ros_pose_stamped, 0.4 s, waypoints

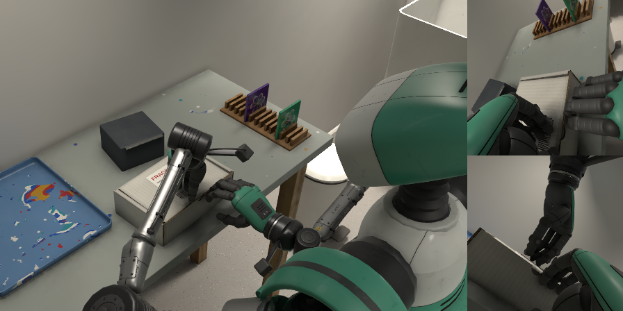R 455 -41 893, 81 3 -59, 59 2 81, 33, tips 15 24 124, 21 70 125, 4 74 126, -12 71 121, -27 73 110. L 495 -2 939, -2 9 -100, -67 74 8, 18, tips 16 -31 124, 22 -64 125, 4 -64 125, -13 -63 122, -28 -66 110. Base. Camera -78 606 1732, 47 -61 -63, -74 -66 8
right_pose: {position: {x: 0.4551, y: -0.0411, z: 0.8935}, orientation: {x: 0.618, y: 0.642, z: 0.328, w: 0.313}}
right_gripper: {position: 0.0335}
right_thumb: {thumb_x: 0.0147, thumb_y: 0.0236, thumb_z: 0.1240}
right_index: {index_x: 0.0211, index_y: 0.0705, index_z: 0.1253}
right_middle: {middle_x: 0.0040, middle_y: 0.0736, middle_z: 0.1255}
right_ring: {ring_x: -0.0123, ring_y: 0.0708, ring_z: 0.1214}
right_little: {little_x: -0.0274, little_y: 0.0734, little_z: 0.1095}
left_pose: {position: {x: 0.4953, y: -0.0022, z: 0.9392}, orientation: {x: -0.359, y: 0.932, z: 0.047, w: 0.008}}
left_gripper: {position: 0.0181}
left_thumb: {thumb_x: 0.0157, thumb_y: -0.0307, thumb_z: 0.1241}
left_index: {index_x: 0.0216, index_y: -0.0640, index_z: 0.1255}
left_middle: {middle_x: 0.0039, middle_y: -0.0636, middle_z: 0.1250}
left_ring: {ring_x: -0.0126, ring_y: -0.0627, ring_z: 0.1219}
left_little: {little_x: -0.0277, little_y: -0.0656, little_z: 0.1096}
base: {forward: 0.0000, left: 0.0000, turn_left: 0.000}

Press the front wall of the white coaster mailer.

right_pose: {position: {x: 0.4608, y: -0.1252, z: 0.9155}, orientation: {x: 0.562, y: 0.691, z: 0.353, w: 0.285}}
right_gripper: {position: 0.0422}
right_thumb: {thumb_x: 0.0148, thumb_y: 0.0186, thumb_z: 0.1239}
right_index: {index_x: 0.0211, index_y: 0.0752, index_z: 0.1252}
right_middle: {middle_x: 0.0045, middle_y: 0.0758, middle_z: 0.1255}
right_ring: {ring_x: -0.0123, ring_y: 0.0752, ring_z: 0.1213}
right_little: {little_x: -0.0274, little_y: 0.0779, little_z: 0.1094}
left_pose: {position: {x: 0.5035, y: 0.0457, z: 0.9883}, orientation: {x: -0.420, y: 0.907, z: 0.026, w: 0.022}}
left_gripper: {position: 0.0423}
left_thumb: {thumb_x: 0.0153, thumb_y: -0.0180, thumb_z: 0.1242}
left_index: {index_x: 0.0209, index_y: -0.0754, index_z: 0.1255}
left_middle: {middle_x: 0.0039, middle_y: -0.0759, middle_z: 0.1251}
left_ring: {ring_x: -0.0126, ring_y: -0.0756, ring_z: 0.1219}
left_little: {little_x: -0.0277, little_y: -0.0779, little_z: 0.1096}
base: {forward: 0.0000, left: 0.0001, turn_left: 0.000}
